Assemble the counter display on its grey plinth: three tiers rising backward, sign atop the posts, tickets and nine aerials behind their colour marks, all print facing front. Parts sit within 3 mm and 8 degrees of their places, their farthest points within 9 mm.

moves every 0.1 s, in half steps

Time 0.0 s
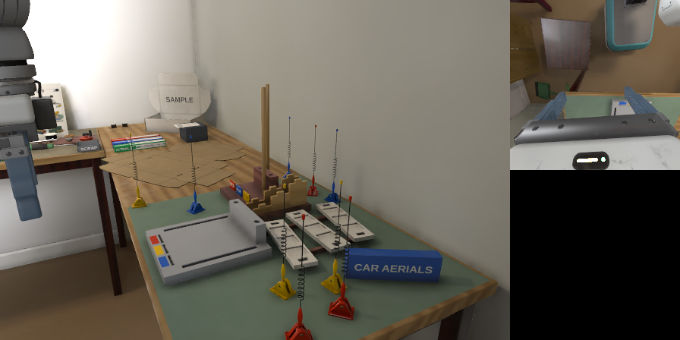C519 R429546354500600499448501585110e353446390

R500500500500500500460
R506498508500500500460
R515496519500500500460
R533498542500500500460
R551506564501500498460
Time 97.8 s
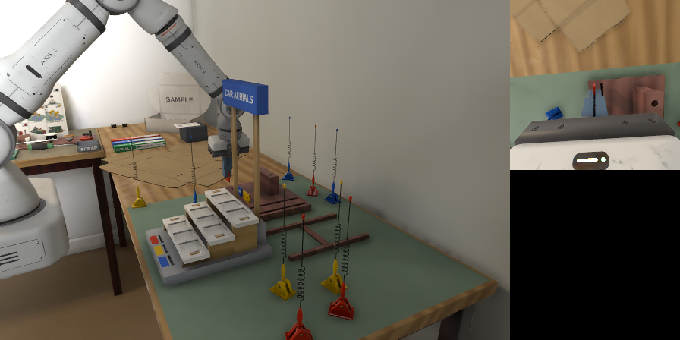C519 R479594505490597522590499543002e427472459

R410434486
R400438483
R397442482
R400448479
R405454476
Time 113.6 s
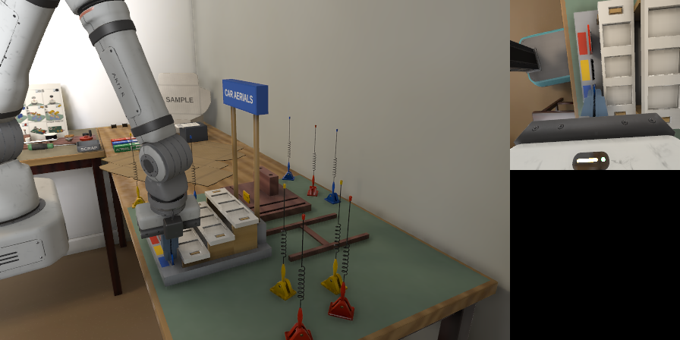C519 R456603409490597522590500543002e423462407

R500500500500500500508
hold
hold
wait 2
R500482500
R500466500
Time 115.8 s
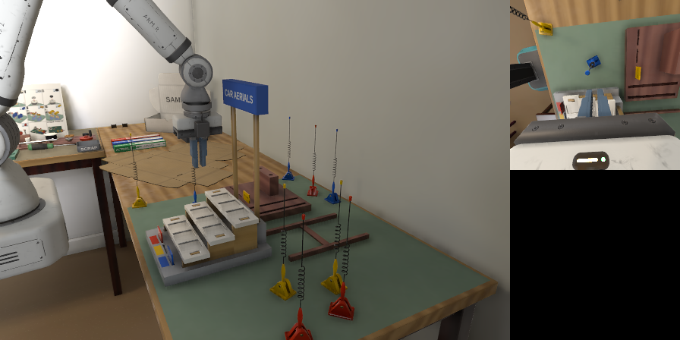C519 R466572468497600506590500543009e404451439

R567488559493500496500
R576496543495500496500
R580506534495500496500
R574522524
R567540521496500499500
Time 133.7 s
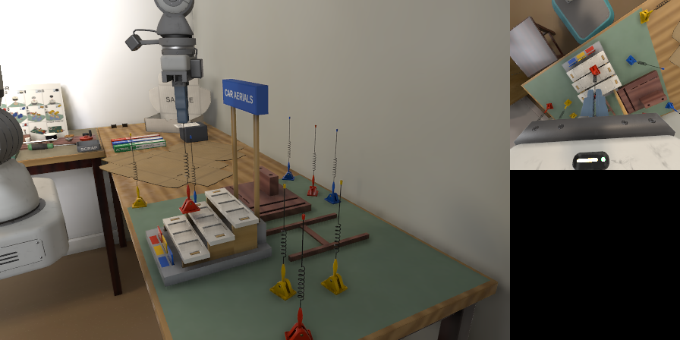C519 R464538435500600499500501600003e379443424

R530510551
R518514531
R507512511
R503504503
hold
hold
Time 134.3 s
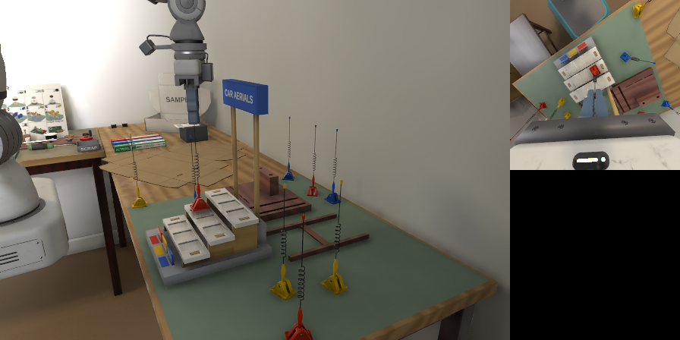C519 R468540440500600500500500600003e384444426

R502502501
R502504501
R502508501
R503510499
R503510499
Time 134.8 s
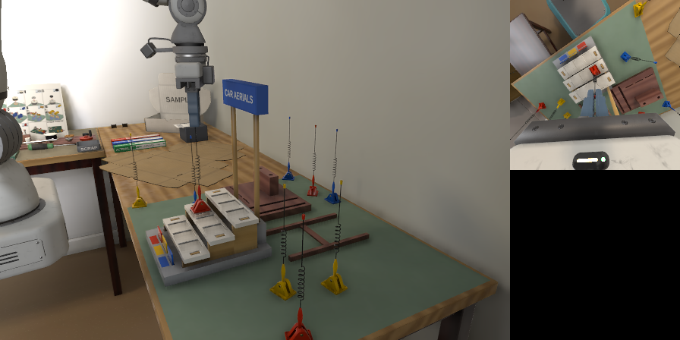C519 R468542440500600500500500600003e385444426

R500510500
R498508499
hold
R500500500
hold
hold
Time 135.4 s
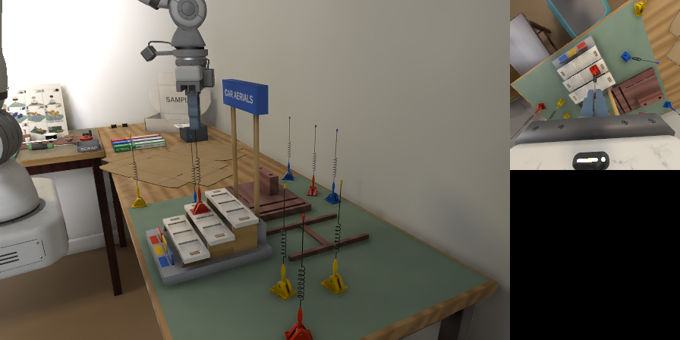C519 R468543440500600500500500600003e386444427

R500500500500500500514
hold
hold
hold
hold
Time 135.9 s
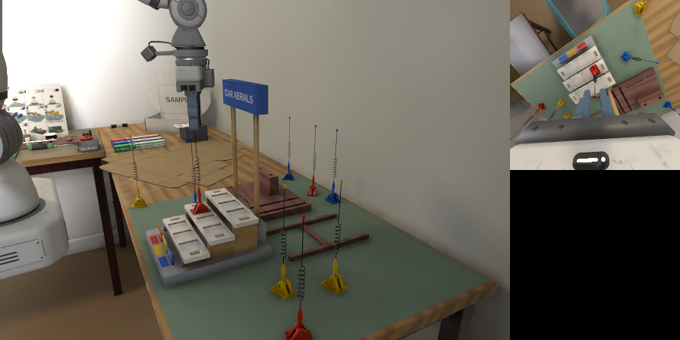C519 R468543441500600500500500600017e386444427

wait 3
R500484500
R499466502
R501456509
R504460520
R511470550501500498500
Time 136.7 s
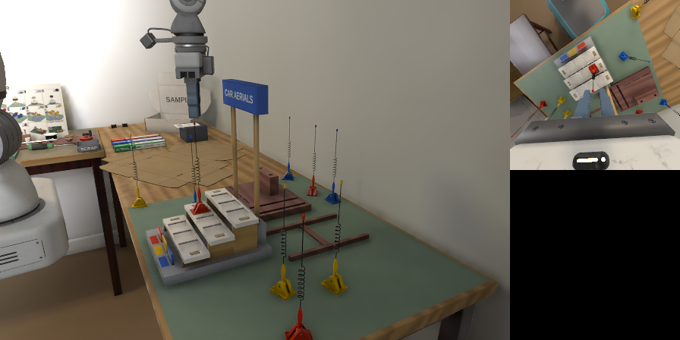C519 R469536442500600500500500600017e383444427

R517478579500502494500
R524488602499502489500
R530496610500504485500
R538502611501504484500
R547506609500504481500
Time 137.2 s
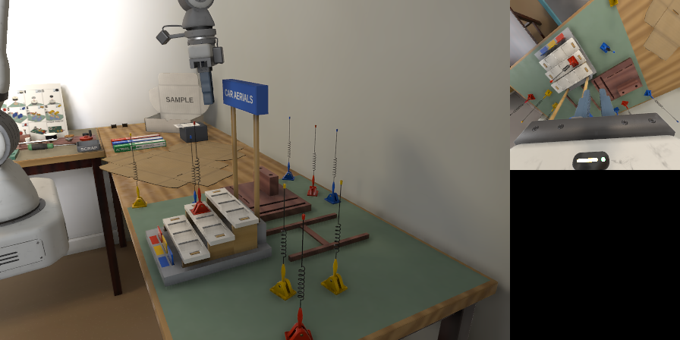C519 R475533466509600499503501600017e388445433

R558510607500504481500
R565514605500504479500
R571514600500504479500
R573516599500504479500
R577518596500504481500
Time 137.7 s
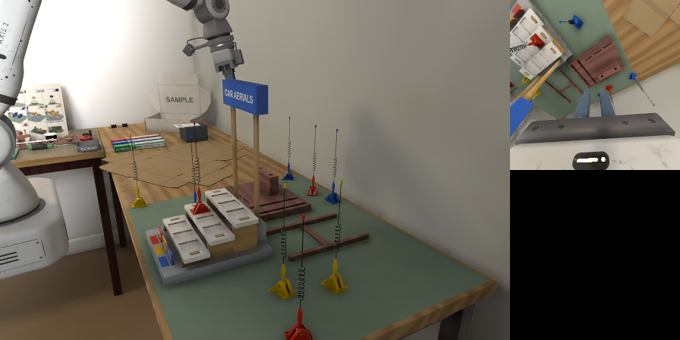C519 R491536492526597498506501600017e401451446

R580520593500504481500
R580520591500504481500
R580520591500504479500
R583522589498504479500
R583524589498504480500
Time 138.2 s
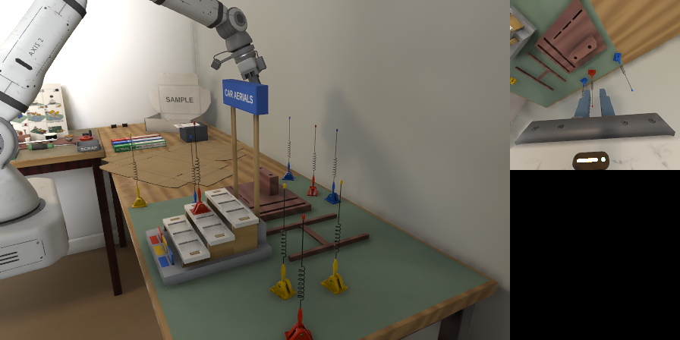C519 R510541515541591496510500600017e415465462

R582526587498504480500
R578528584499504483500
R569530574499504485500
R558530561
R540528540500500494500
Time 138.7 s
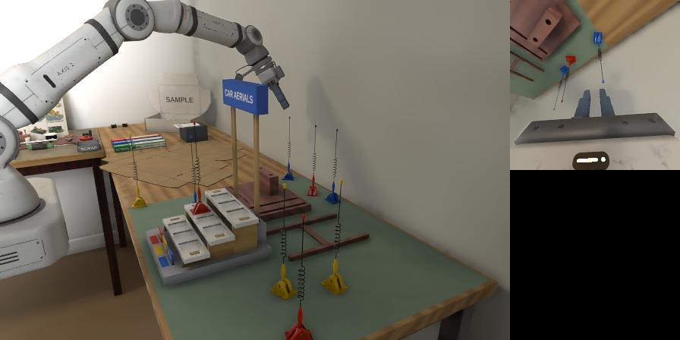C519 R528548535551585492513501599017e428488479

R522524522
R510514509
hold
hold
hold
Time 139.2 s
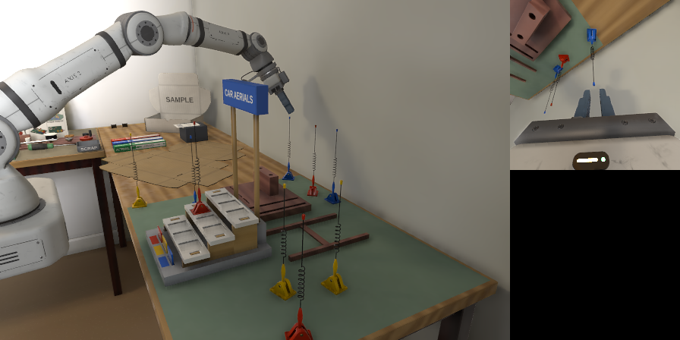C519 R531551538553585493513500599017e431494481

hold
hold
R498508499
R499516497
R501526498
R501530498
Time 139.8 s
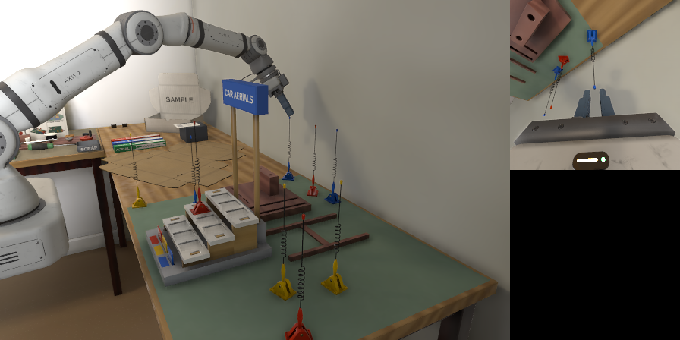C519 R531554538553585493513500599017e431494481

R500528500
R500520500
R500510500
hold
hold
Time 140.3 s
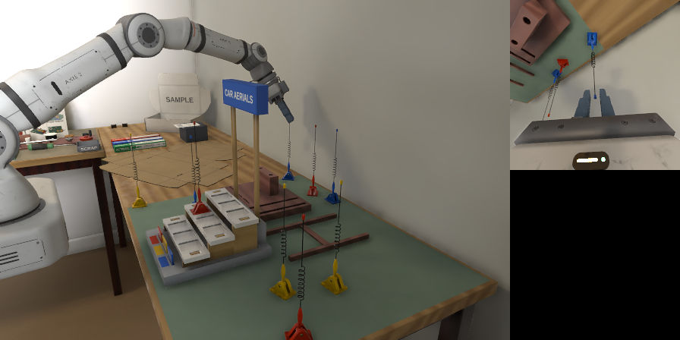C519 R531559538553585493513500599017e431495481

hold
R498500499500500500483
hold
hold
R500498500
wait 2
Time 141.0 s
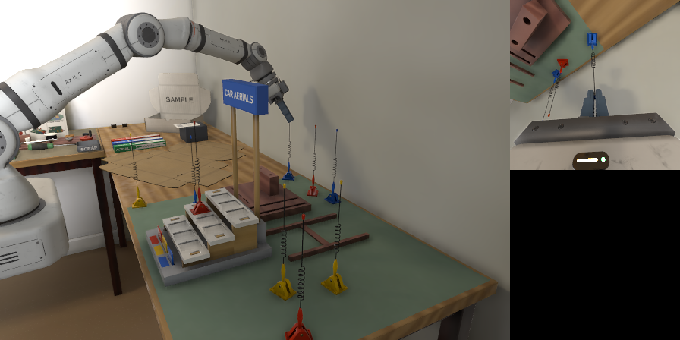C519 R531559538553585493513500599003e431495481

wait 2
R498482499
R495462496
R488436484500498500500
R481424469500496500500
R468422450500490500500
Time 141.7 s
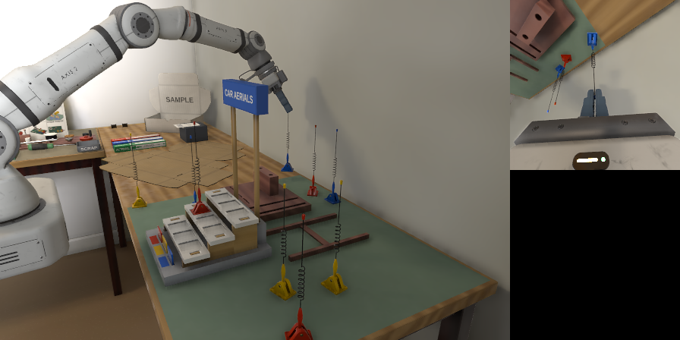C519 R529548535553585494512500599003e428487478

R455432435500484500500
R445444422500476500500
R439456414499472502500
R435466408499470502500
R433474407499470502500
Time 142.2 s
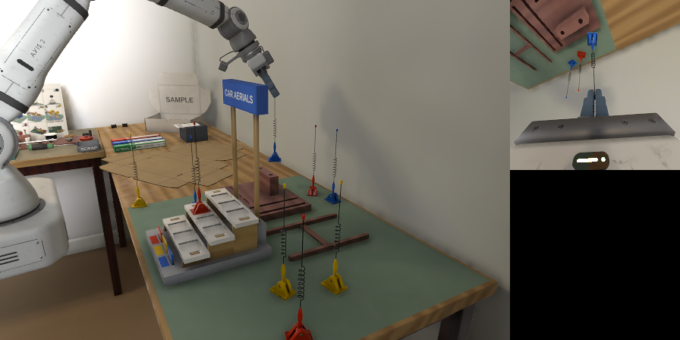C519 R516535516553585505491500600003e413462459

R431478407499470502500
R429480408499470502500
R426482409500468500500
R425482411500468500500
R423486413497470501500
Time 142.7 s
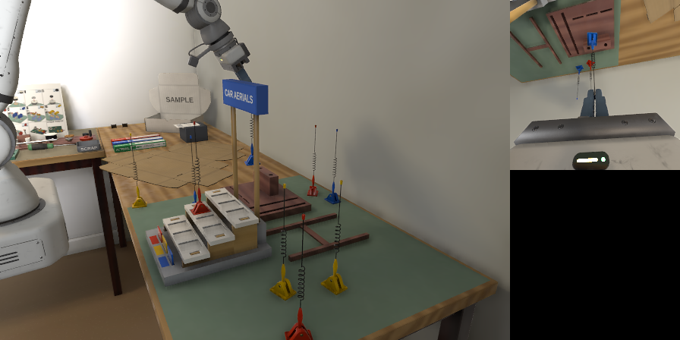C519 R498530493550584519465500594003e393447439

R420488414497470501500
R418492415499474502500
R418492415500478500500
R432496411
R449498408
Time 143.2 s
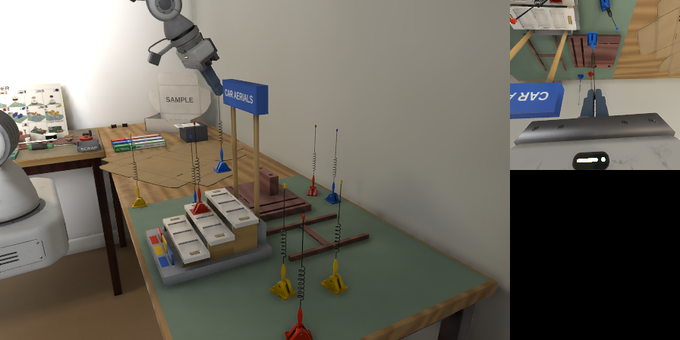C519 R478528472546584528447501585003e372442425

R475500402
R496500400
R520502397
R539504397
R554506397
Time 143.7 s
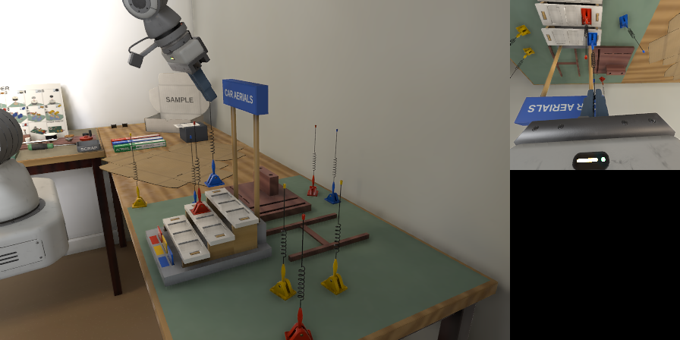C519 R478528447545585528447500585003e367442423

R561510402
R557512413
R548516427
R531518449
R518518470
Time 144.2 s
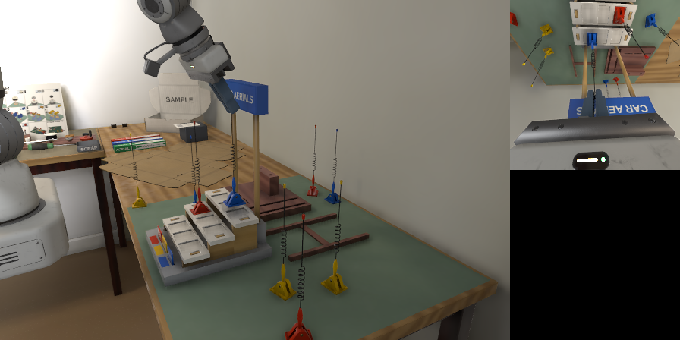C519 R490532427545585527447501585003e380443421

R508512488
hold
hold
hold
R500502500
R500504500
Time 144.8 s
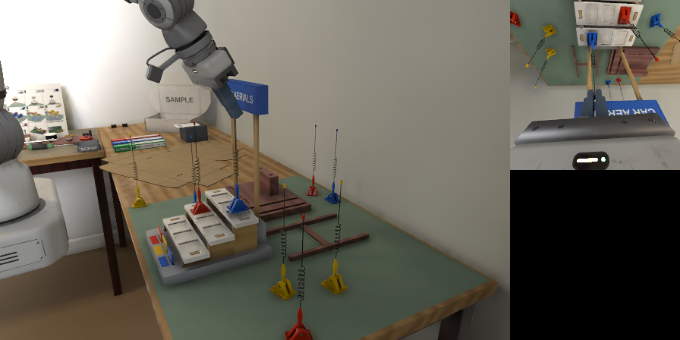C519 R492534425545585527447501585003e382443421

R499508497
R498510499500498500500
R500510500
R500510500
R500508500
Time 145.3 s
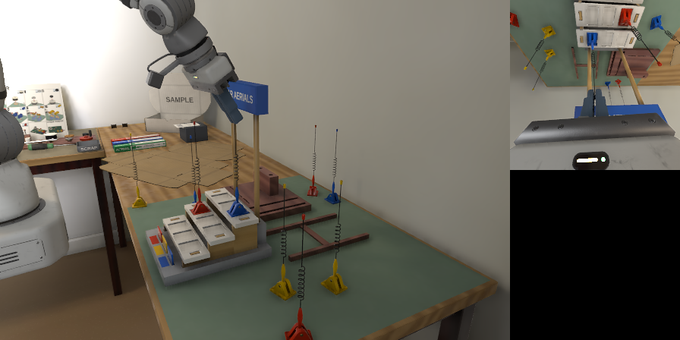C519 R491536425545585528446501584003e383444420

hold
hold
R500500500500500500514
hold
hold
hold
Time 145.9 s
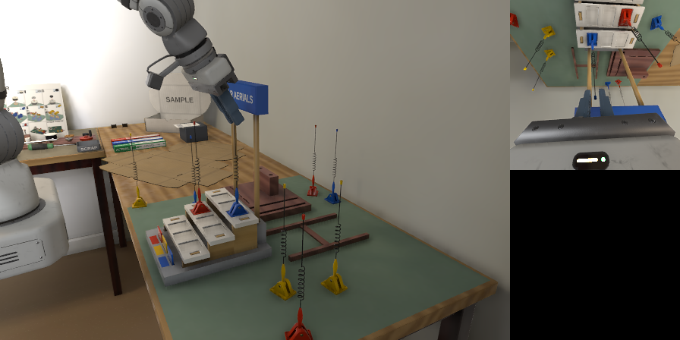C519 R491536425545585528446501584017e383444420

hold
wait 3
R500484500
R500468500
R501458496
R499462489499500502500
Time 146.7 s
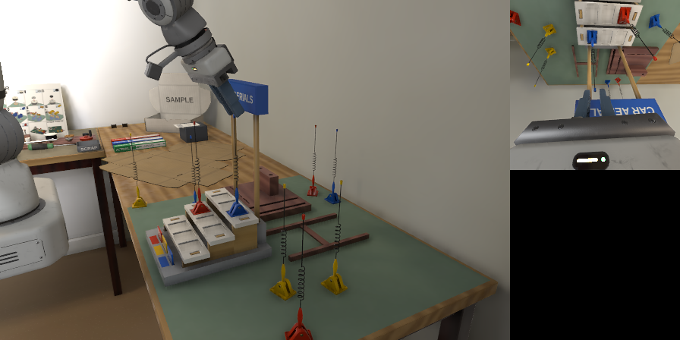C519 R491531425545585527446501584017e381443421

R505478466496500505500
R506498441492502512500
R507518412487502521500
R509530394482504530500
R510538383481504534500
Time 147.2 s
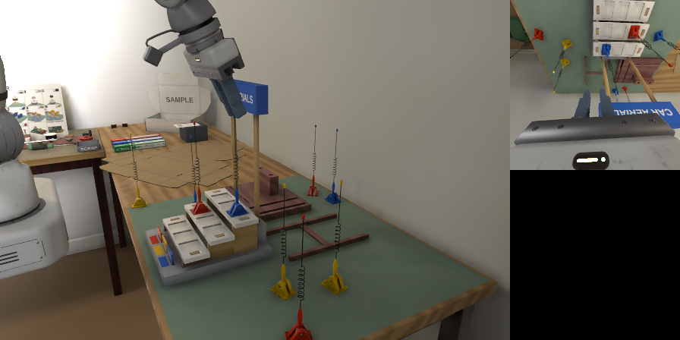C519 R493531409533592520448501585017e388445417

R512540382478506535500
R518540384478504535500
R527538389478504535500
R537536396482504530500
R549534404486504523500
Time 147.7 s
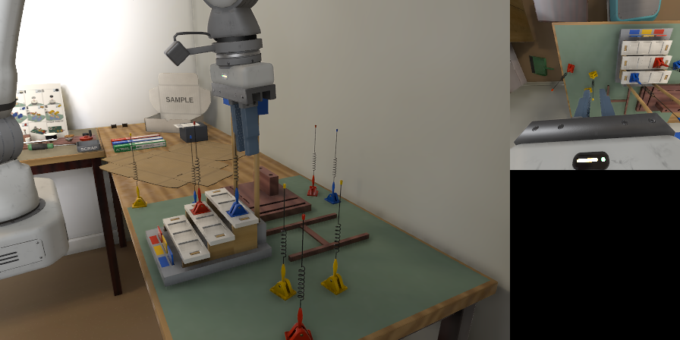C519 R497540383508600504450500587017e411454407

R561532412492502512500
R570532419
R567534433
R554534448
R536532467
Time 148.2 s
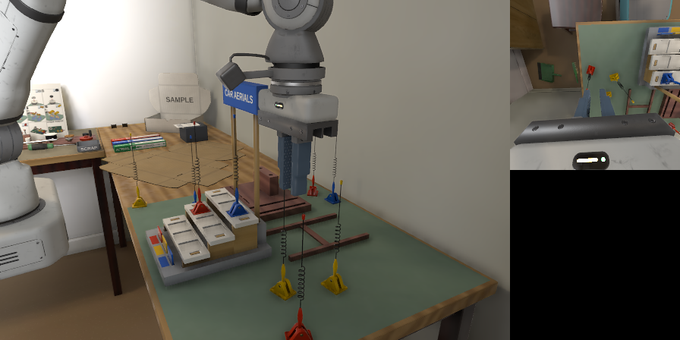C519 R513549362499600499452500587017e430470397

R519528481
R506516494
hold
hold
hold
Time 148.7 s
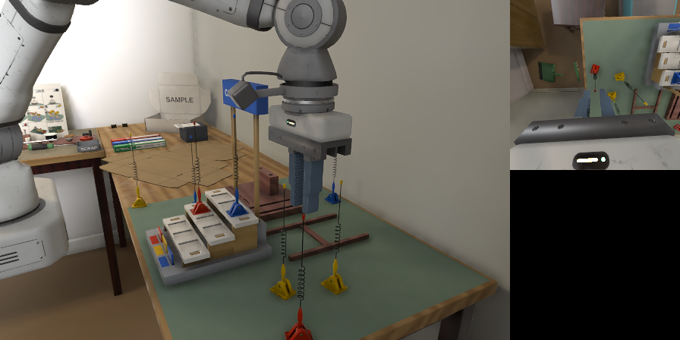C519 R516553359500600499452501588017e432473395

hold
R500508500
R500516500
R500524500
R500526500
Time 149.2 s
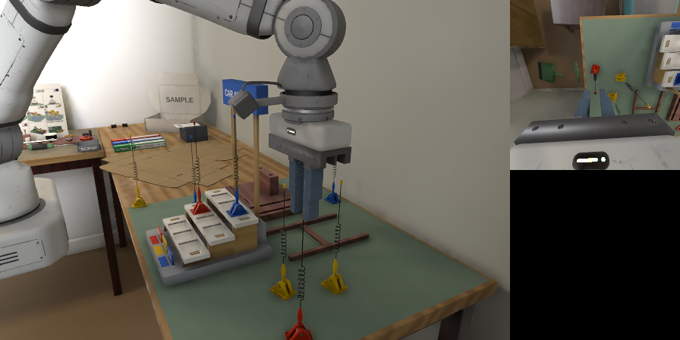C519 R516556359500600499452501587017e433474395

R499524502
R500518500
R500510500
hold
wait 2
R500500500500500500483
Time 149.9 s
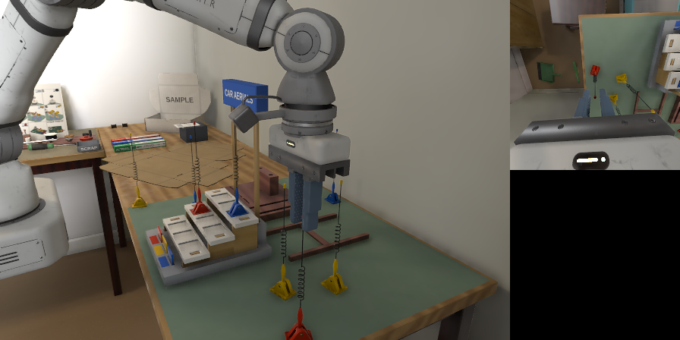C519 R516559359500600499452501587017e434475394

hold
hold
hold
hold
hold
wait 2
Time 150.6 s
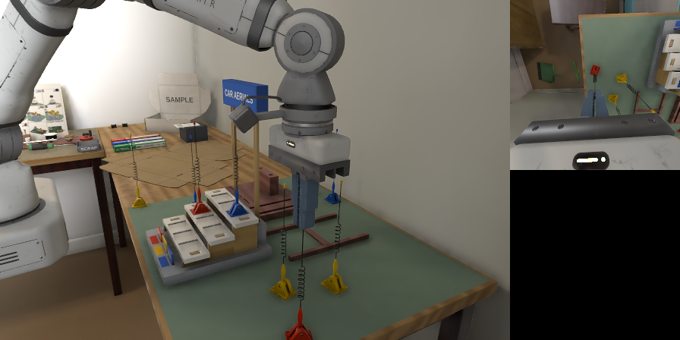C519 R516559359500600499452501587003e434475394

R496486505
R488472511
R466462529500498500500
R441460546500494500500
R419464562500490500500
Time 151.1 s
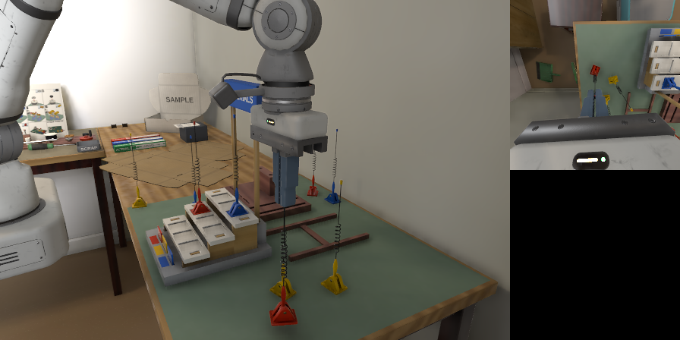C519 R508552366500600499449501586003e427468398

R411468570500488500500
R405474573501488503500
R405476575501486503500
R404480577501486503500
R404482577500486500500
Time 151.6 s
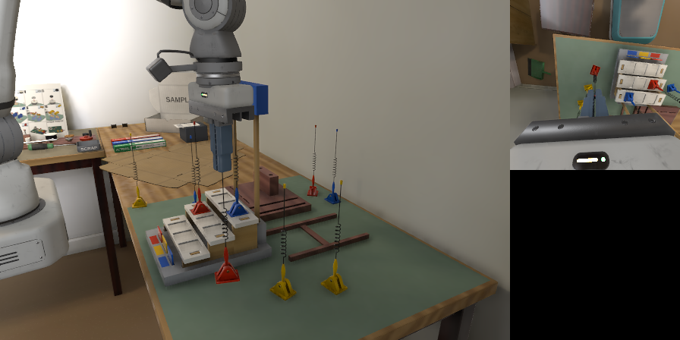C519 R484547385500600499440501580003e406452410

R404484577500486500500
R404484577500486500500
R407484580501486503500
R411484583501486503500
R416486587502486501500
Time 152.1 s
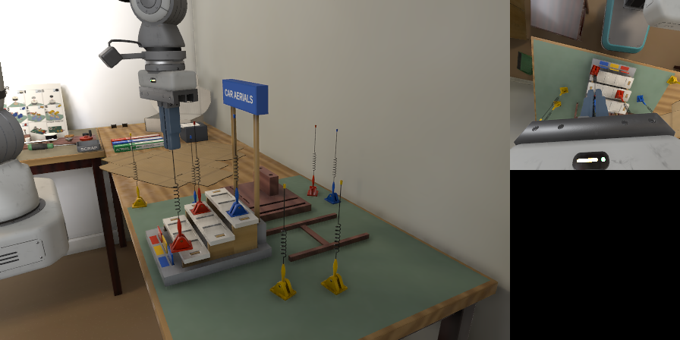C519 R464543402500600499431501573003e382443420

R420488586502486501500
R435490584502486501500
R456492580501488503500
R483496572499492502500
R505500563500494500500
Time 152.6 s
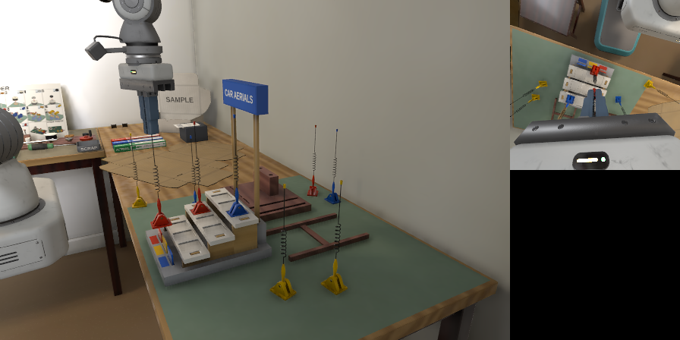C519 R449541423500600499424501565003e366442423

R527510559502494501500
R536518558
R530524545
R517524526
R503516509
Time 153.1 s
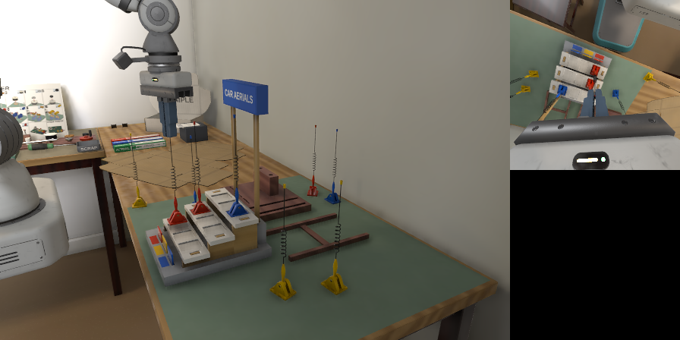C519 R456546435500600499422500563003e375442424

hold
R500500500500498500500
hold
hold
R500502500
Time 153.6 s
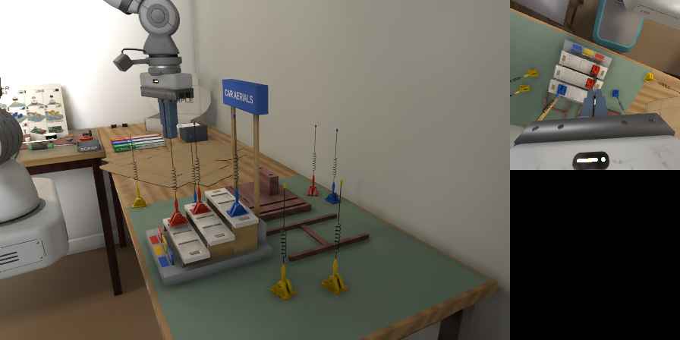C519 R456546435500600499422500562003e375443424

R503506499
R503508499
R503510499
R500510500
R500510500
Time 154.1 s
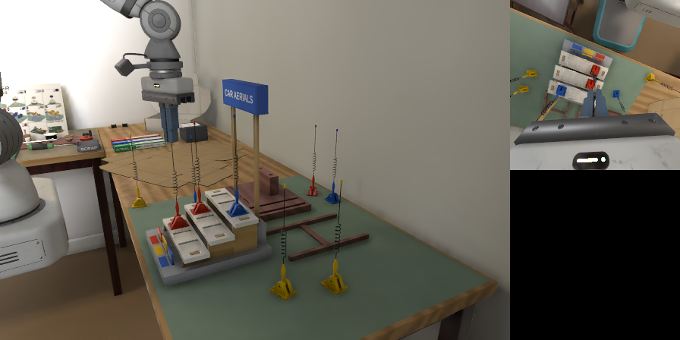C519 R456549435500600499422500562003e377443425

R500508500
hold
hold
R500500500500500500514
hold
hold
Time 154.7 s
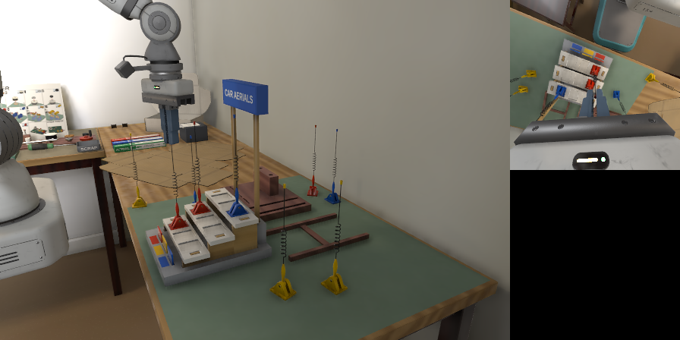C519 R456549435500600499422500562010e377443425

hold
R500500500
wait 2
R500484500
R500470500
R497462503
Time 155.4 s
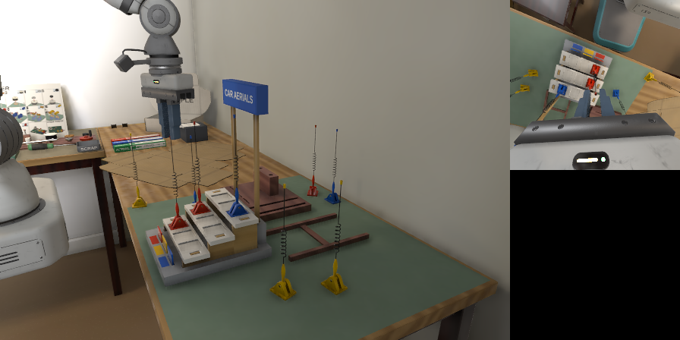C519 R456546435500600499422501562017e376443424

R490468512
R475478532500506500500
R460490554500512500500
R442500576500522500500
R434508588500528500500
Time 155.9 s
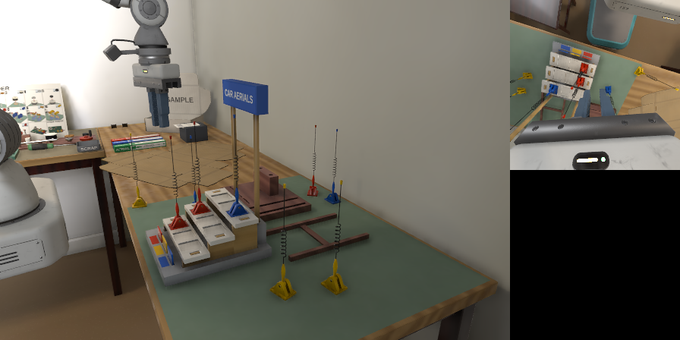C519 R447542447501600499429501570017e368442424

R429512593500534500500
R428514595502534501500
R428516595502536501500
R428518595502534501500
R430520595502534501500
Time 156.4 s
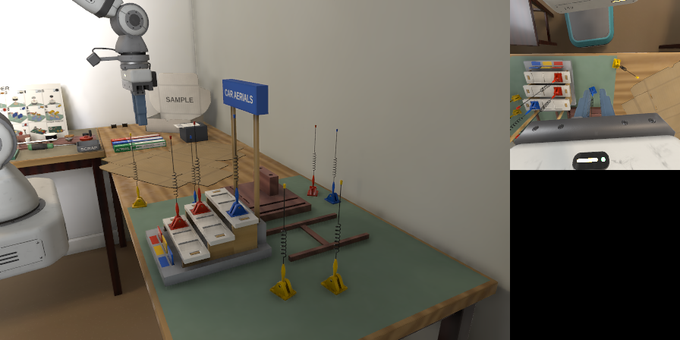C519 R429546470501600499452501588017e364442422

R433522592502534501500
R441524580502528501500
R450524566501520503500
R465524545
R479520527502504501500
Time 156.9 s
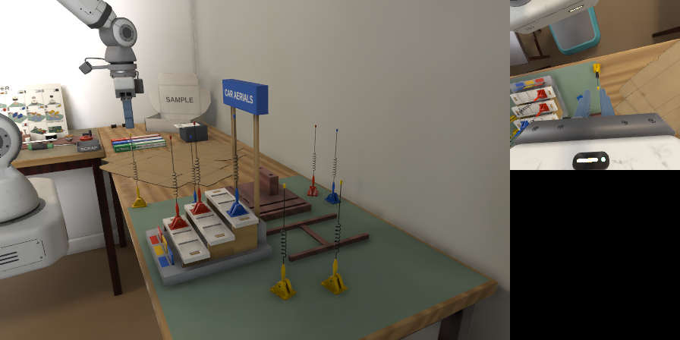C519 R417552487501600500468501595017e368442426

R492512512500502500500
R497504503
hold
hold
hold
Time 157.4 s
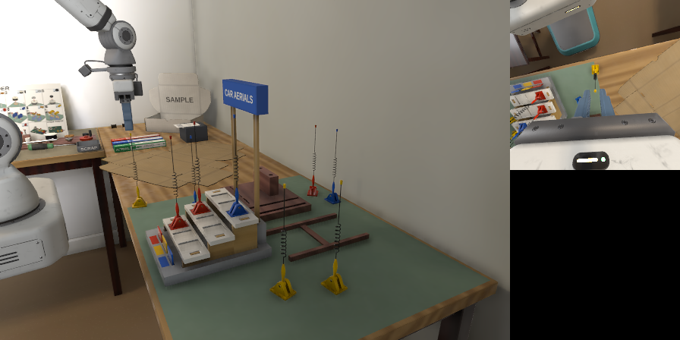C519 R416553488501600500469501595017e368442427

R502508501
R502516501
R500524500
R500526500
R500524500
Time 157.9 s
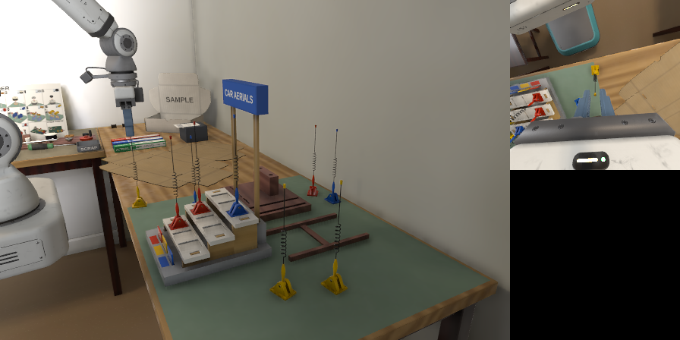C519 R416558488501600500469501595017e370442430

R500518500
hold
R500502500
hold
hold
R500500500500500500483
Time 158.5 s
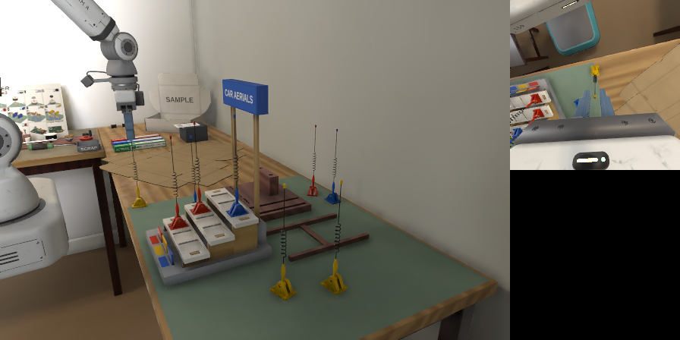C519 R417559488501600500469501595017e371443431

hold
hold
hold
hold
hold
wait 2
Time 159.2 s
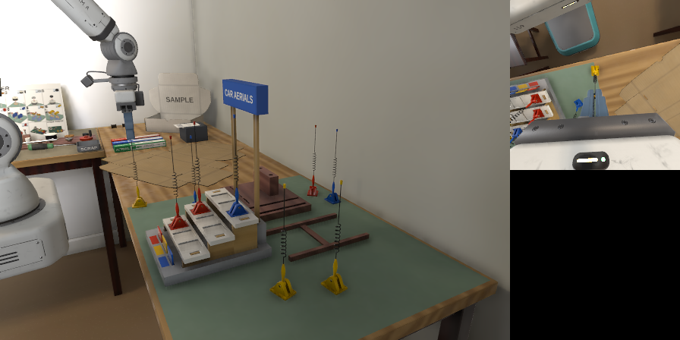C519 R417559488501600500469501595003e371443431

R502488492
R506476481
R516466455
R527464429
R534466406
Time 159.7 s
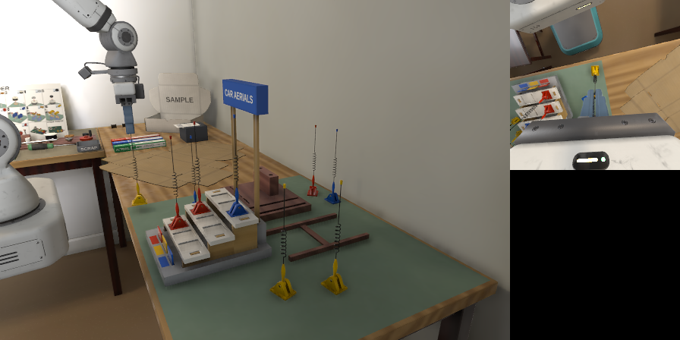C519 R421553478501600500469500595003e367442425

R538468394
R540472387
R542474387
R542476387
R544476388
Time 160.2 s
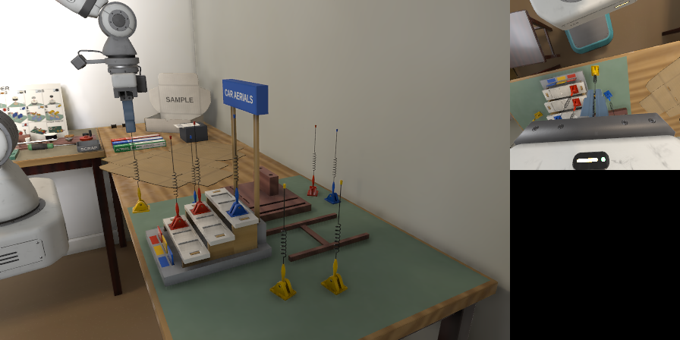C519 R430546450500600500469500595003e356443419

R548474394
R552474401
R555476413
R560476425
R565476441498498499500
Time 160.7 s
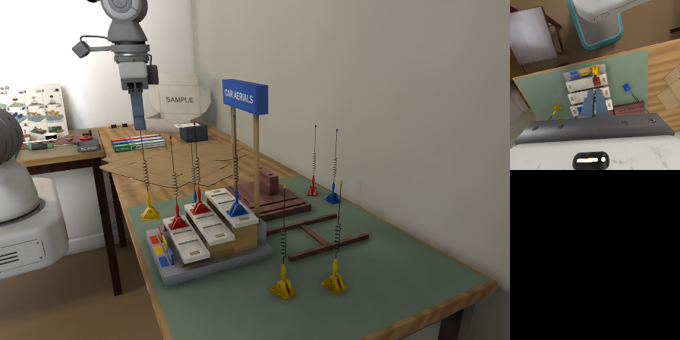C519 R444540428500600500469501595003e358442422

R568476457498496499500
R571476474498492499500
R575476490500490500500
R577478508500490500500
R581480522500490500500
